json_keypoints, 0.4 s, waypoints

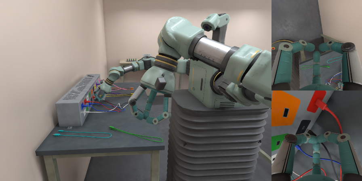R 693 -362 48, 56 1 -83, -83 -3 -56, 0, tips 0 -5 131, 7 3 132, -7 3 132. L 420 409 269, 35 13 -93, 87 32 38, 12, tips 0 14 132, 12 -7 132, -12 -7 133. Base. Camera 459 829 487, -4 -95 -30, -100 4 -2
{"right": {"points": [626.5, -362.9, 147.9, 701.5, -361.3, 53.7, 684.9, -362.0, 42.6], "thumb": [0.0, -4.8, 131.3], "index": [7.4, 2.9, 131.9], "middle": [-6.7, 2.8, 131.8]}, "left": {"points": [377.6, 394.1, 380.1, 434.3, 414.5, 275.0, 406.2, 404.1, 262.8], "thumb": [0.0, 14.4, 132.5], "index": [12.2, -7.1, 132.5], "middle": [-12.1, -7.3, 132.6]}, "base": [0.0, 0.0, 0.000]}

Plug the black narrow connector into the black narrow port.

{"right": {"points": [629.1, -362.5, 147.7, 711.2, -360.7, 58.3, 681.0, -361.9, 38.0], "thumb": [0.0, 11.5, 116.4], "index": [-16.0, -9.4, 107.4], "middle": [17.2, -9.4, 107.8]}, "left": {"points": [377.3, 394.3, 380.0, 434.1, 414.7, 275.0, 405.7, 404.2, 262.7], "thumb": [0.0, 14.4, 132.6], "index": [12.2, -7.3, 133.0], "middle": [-12.1, -7.5, 133.1]}}
